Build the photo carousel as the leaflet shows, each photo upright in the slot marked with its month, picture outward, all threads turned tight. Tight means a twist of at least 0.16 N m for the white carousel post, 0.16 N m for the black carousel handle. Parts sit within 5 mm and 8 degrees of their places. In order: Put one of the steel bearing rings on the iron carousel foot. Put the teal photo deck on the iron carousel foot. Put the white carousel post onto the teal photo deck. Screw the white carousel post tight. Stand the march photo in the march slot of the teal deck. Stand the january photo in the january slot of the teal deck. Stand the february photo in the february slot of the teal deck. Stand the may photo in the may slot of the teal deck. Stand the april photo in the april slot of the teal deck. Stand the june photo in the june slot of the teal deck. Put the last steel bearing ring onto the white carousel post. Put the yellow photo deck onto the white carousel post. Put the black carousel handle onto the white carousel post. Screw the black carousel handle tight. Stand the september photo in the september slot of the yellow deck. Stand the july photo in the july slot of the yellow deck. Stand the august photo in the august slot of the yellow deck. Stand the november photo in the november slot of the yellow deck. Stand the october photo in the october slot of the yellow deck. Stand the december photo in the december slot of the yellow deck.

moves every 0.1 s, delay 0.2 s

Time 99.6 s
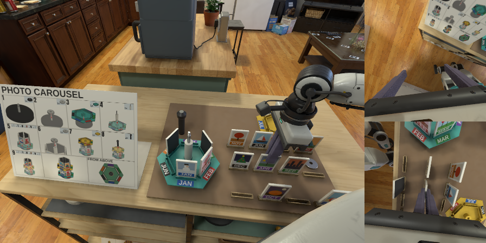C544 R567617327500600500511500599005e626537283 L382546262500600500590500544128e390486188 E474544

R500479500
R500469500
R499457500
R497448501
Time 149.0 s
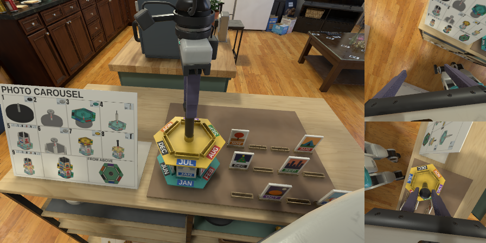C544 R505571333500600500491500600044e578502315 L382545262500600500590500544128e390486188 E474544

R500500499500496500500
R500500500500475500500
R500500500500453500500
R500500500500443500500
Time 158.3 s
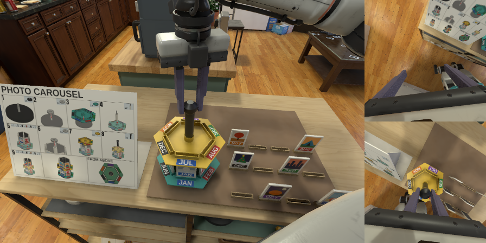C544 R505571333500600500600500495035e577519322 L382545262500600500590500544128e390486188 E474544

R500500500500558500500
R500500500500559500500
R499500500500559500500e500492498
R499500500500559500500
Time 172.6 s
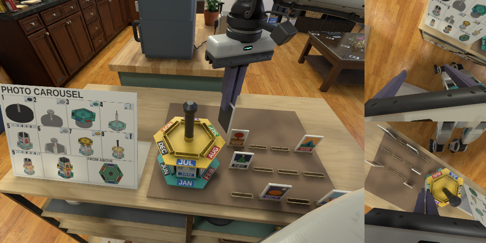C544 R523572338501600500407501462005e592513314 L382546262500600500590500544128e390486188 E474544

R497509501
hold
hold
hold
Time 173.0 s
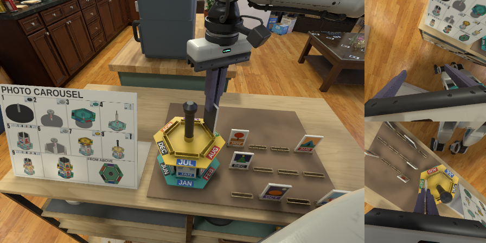C544 R519576339500600500408500460005e590513315 L382545262500600500590500544128e390486188 E474544

R500503500500499500500
R500506500
R500507500
R500507500
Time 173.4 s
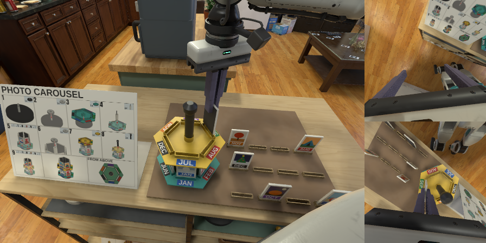C544 R519577339500600500408500460005e590514315 L382546262500600500590500544128e390486188 E474544

R500509500
R500509500
R500505500
hold
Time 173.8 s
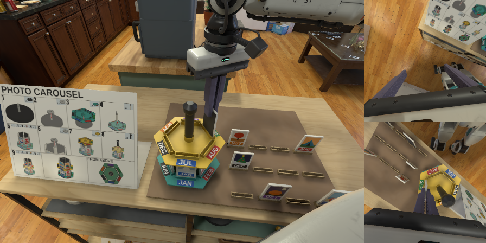C544 R519581339500600500408500460005e591515315 L382546262500600500590500544128e390486188 E474544

R500500500
hold
R500500500500500500513
hold
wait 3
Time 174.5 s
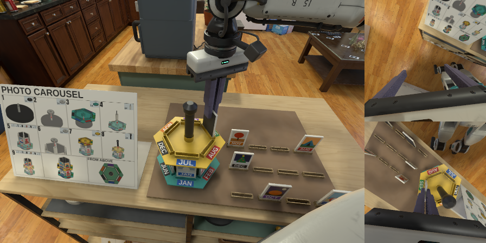C544 R519581339500600500408500460018e591515315 L382546262500600500590500544128e390486188 E474544

hold
R500498500
R500489500
R501479500
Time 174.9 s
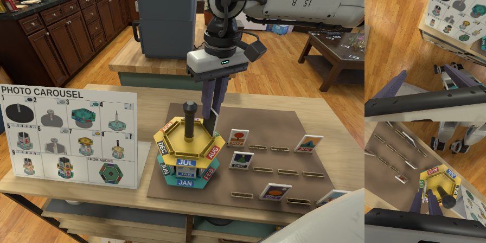C544 R519580339500600500408500460018e591515315 L382546262500600500590500544128e390486188 E474544

R503475499
R508479496500499499500
R522492490500497499500
R534505484500494500500
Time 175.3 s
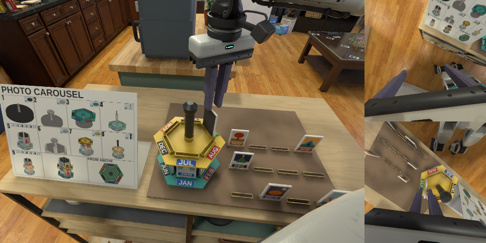C544 R522571338500600501409501459018e592512314 L382546262500600500590500544128e390486188 E474544

R541514481499490500500
R543518480499486500503
R541519481500484500500
R539518482500483499500
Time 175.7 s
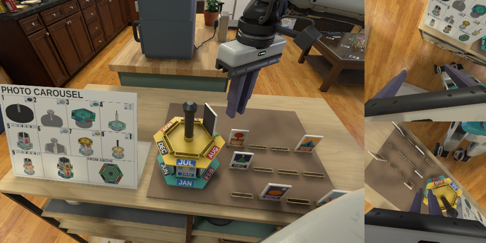C544 R538576330500600500416500446018e608521305 L382546262500600500590500544128e390486188 E474544

R538518482499482499500
R538518482499482499500
R538518482499482499500
R538518482500482500500
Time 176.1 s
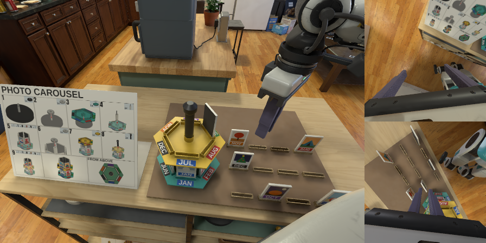C544 R555584322500600500433500425021e622533291 L382546262500600500590500544128e390486188 E474544

R538518482500483500500e518532456
R538518482500483499500
R537518482499482499500e512522452
R538518481499482499500e510507448
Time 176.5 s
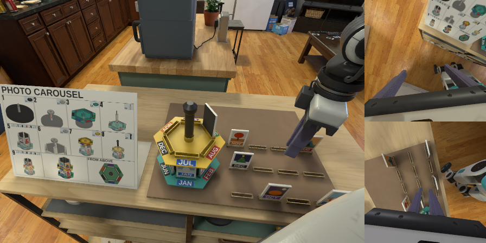C544 R572593314499600501456500410021e630547271 L382546262500600500590500544128e390486188 E474544

R540519481500483499500e507498444
R541519481500484499500e503493444
R540518482500488499500e499495447
R537517484500492500500
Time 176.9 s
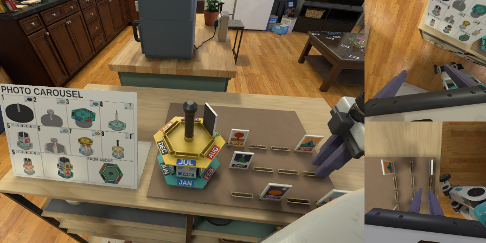C544 R590601306500600500481500402021e633547246 L382545262500600500590500544128e390486188 E474544

R530514486500495500500
R522510489
R512505495
R503502499
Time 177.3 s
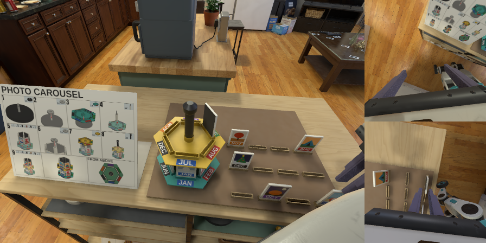C544 R604607299499600500489500401021e631547230 L382546262500600500590500544128e390486188 E474544

hold
hold
R499509500
R499519500e499503501
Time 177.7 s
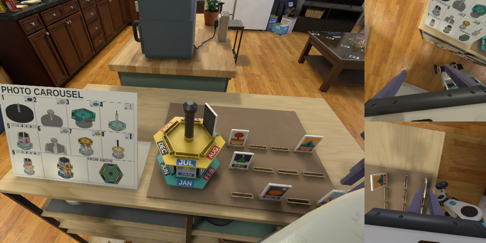C544 R604608299500600500489500401021e631547229 L382546262500600500590500544128e390486188 E474544

R500520500e499504500
R500516500e499502501
R500509500
hold
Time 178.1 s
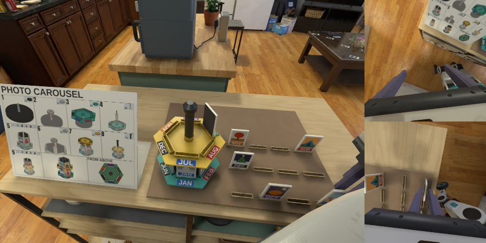C544 R604616299500600500489500401021e631548229 L382545262500600500590500544128e390486188 E474544

hold
R500500500500500500479
hold
hold
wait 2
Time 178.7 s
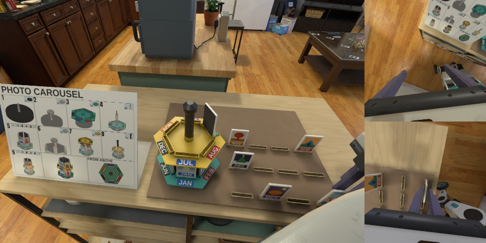C544 R604616299500600500489500401016e630548229 L382545262500600500590500544128e390486188 E474544

hold
R500499500
R500495500
R500489500
R498480500
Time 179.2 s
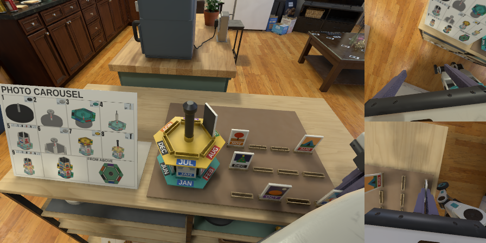C544 R604615299500600500489500401005e630548229 L382545262500600500590500544128e390486188 E474544

R496472501
R487465502e504487514
R477462504e506478523
R467466506e507477531
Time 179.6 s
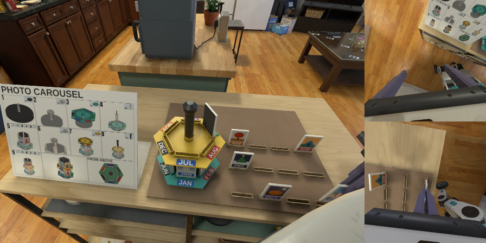C544 R601604300500600500489500401005e631545231 L382546262500600500590500544128e390486188 E474544

R460470507e507480538
R456475508e504484546 Le500502500
R454479508
R453481509
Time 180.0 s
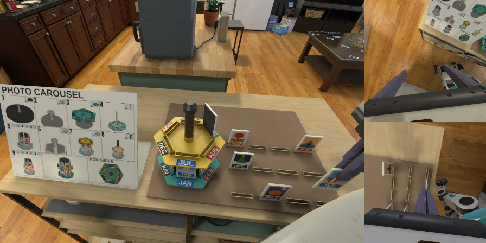C544 R587591302501600500489500401005e634536248 L382546262500600500590500544128e390486188 E474544

R453483508
R452485508
R452487509
R452488509
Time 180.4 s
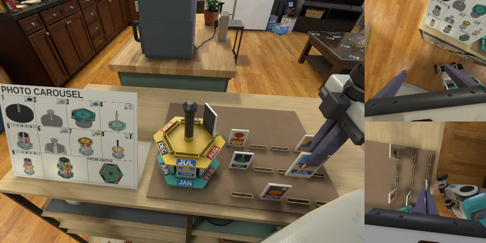C544 R564582306500600500489500401005e629534276 L382545262500600500590500544128e390486188 E474544

R451488509e462497558
R451488509e458494552
R451490509e455491545
R451491509e453492539
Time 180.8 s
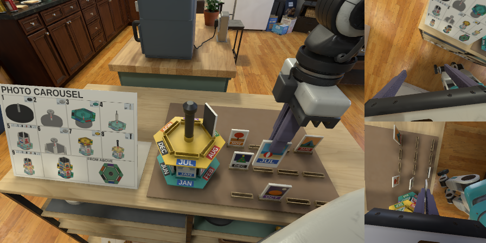C544 R542576310501600500489500401005e612533303 L382546262500600500590500544128e390486188 E474544

R451491509e453488532
R451492508e455483525
R451494508e457477518
R455498508e460484514
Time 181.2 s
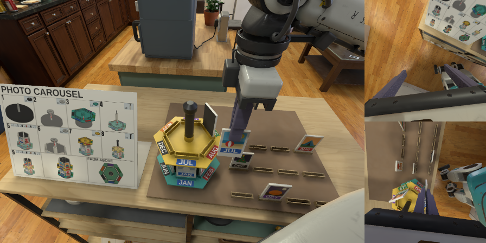C544 R523573314501600500489500401005e591527318 L382545262500600500590500544128e390486188 E474544

R462502507e467494511
R476509505e480499506
R488513503e492505503
R496509501
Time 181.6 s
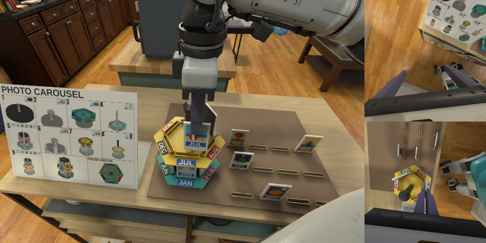C544 R505573317501600500489500401005e577523323 L382546262500600500590500544128e390486188 E474544

hold
hold
hold
R501503500
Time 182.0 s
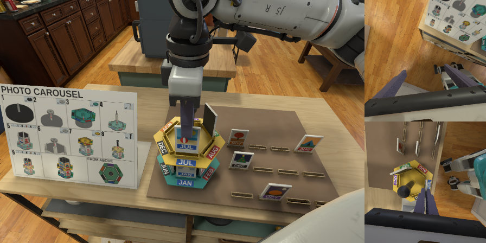C544 R503576317500600500489500401005e576524323 L382545262500600500590500544128e390486188 E474544

R501506500
R501507500
R500508500
R500509500
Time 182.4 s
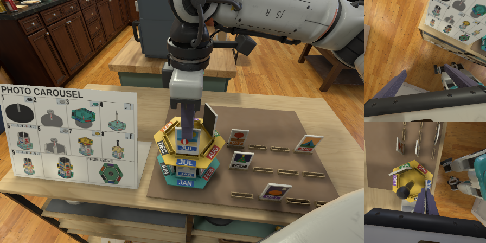C544 R503578317500600500489500401005e577525323 L382545262500600500590500544128e390486188 E474544

R500509500
hold
R500501500
hold
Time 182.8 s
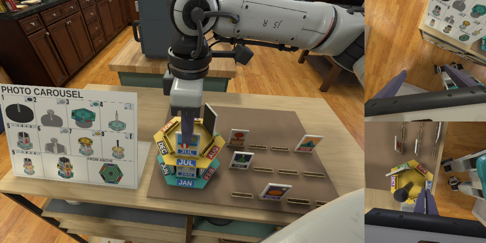C544 R503581317500600500489500401005e577527323 L382545262500600500590500544128e390486188 E474544

hold
R500500500500500500513
hold
hold
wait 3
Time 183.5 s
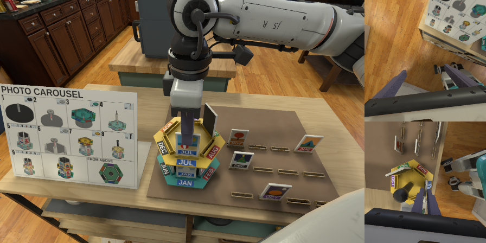C544 R503581317500600500489500401018e577527323 L382545262500600500590500544128e390486188 E474544

R500493500
R500482500
R504474501
R513474504
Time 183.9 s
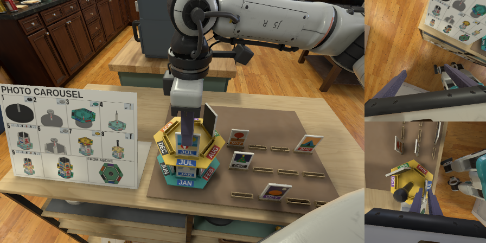C544 R503579317500600500489500401018e577525323 L382545262500600500590500544128e390486188 E474544

R526482508
R541493511
R549504513
R551511513
